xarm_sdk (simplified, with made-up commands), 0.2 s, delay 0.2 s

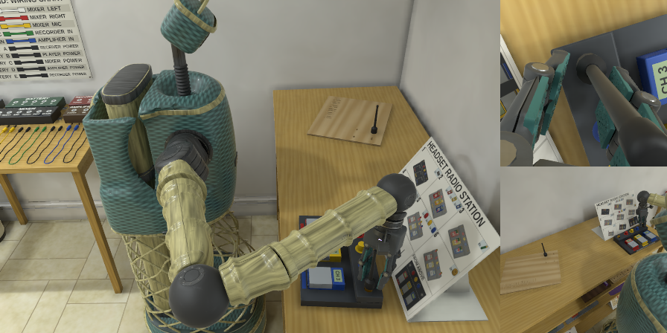R 599 -503 80, -11 -17 -98, -84 55 0, 38. Base. Camera 388 -1216 901, -9 82 -57, 100 8 -5
arm.set_servo_cartesian([599.1, -502.8, 80.4, -179.9, -11.9, -123.2])
arm.set_gripper_position(286)
base.move(0.0, 0.0, 0.0)

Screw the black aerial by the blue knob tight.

arm.set_servo_cartesian([589.1, -499.0, 77.3, -179.9, -11.8, -93.7])
arm.set_gripper_position(126)
base.move(0.1, 0.0, 0.0)
